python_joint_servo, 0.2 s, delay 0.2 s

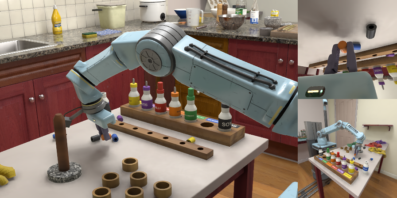R joints -13 64 -21 57 -16 77 82, 726 10 43, -6 -24 -97, 97 -23 0, 17. Torso joints 524. Camera -103 737 506, 63 -71 -31, -76 -65 -3
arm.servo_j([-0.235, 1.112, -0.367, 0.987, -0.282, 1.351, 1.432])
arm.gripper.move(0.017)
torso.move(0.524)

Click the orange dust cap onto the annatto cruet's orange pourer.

arm.servo_j([-0.005, 0.954, -0.205, 1.138, -0.106, 1.266, 1.209])
arm.gripper.move(0.000)
